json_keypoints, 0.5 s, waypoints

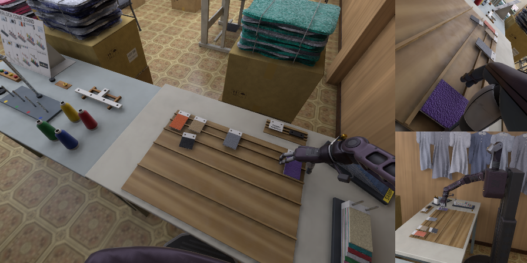R 492 -259 814, -1 1 -100, 19 98 1, 81, tips 12 -10 103, 20 89 104, 5 90 105, -8 34 56, -18 33 50. Base. Head 15 54. Camera 121 16 1438, 56 15 -81, 26 -96 0
{"arm": {"points": [492.5, -259.5, 933.8, 482.5, -308.2, 813.6, 501.3, -209.3, 814.1], "thumb": [12.3, -10.4, 103.2], "index": [19.9, 89.0, 104.3], "middle": [5.3, 89.6, 105.4], "ring": [-8.5, 33.9, 55.5], "little": [-17.7, 32.8, 50.2]}, "base": [0.0, 0.0, 0.000], "head": [0.266, 0.948]}

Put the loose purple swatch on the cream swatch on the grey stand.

{"arm": {"points": [493.3, -258.8, 921.8, 484.1, -302.9, 801.6, 501.2, -213.1, 802.1], "thumb": [12.3, -2.4, 104.2], "index": [19.9, 82.0, 105.3], "middle": [5.3, 83.3, 105.4], "ring": [-8.5, 33.8, 55.4], "little": [-17.4, 32.9, 50.2]}, "base": [-0.1, -0.2, 0.000]}
